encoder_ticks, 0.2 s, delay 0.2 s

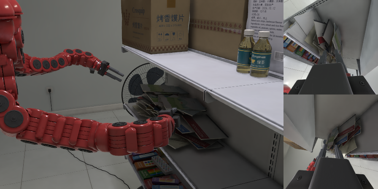R joints 82 10 -32 13 31 -33 -4, 690 -223 1174, 62 77 -15, 6 -24 -97, 26. L joints 87 21 -22 7 46 -29 5, 667 466 1149, 76 -50 -43, 30 -31 90, 26. Torso joints 843. Camera 268 -1079 1564, 31 90 -31, 95 -33 -1
2976,2164,1683,2191,2399,1674,2008,26,3038,2289,1795,2126,2567,1724,2107,26,843

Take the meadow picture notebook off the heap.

2793,2073,1707,2269,2395,1696,2041,26,3013,2208,1790,2140,2655,1782,2027,26,843
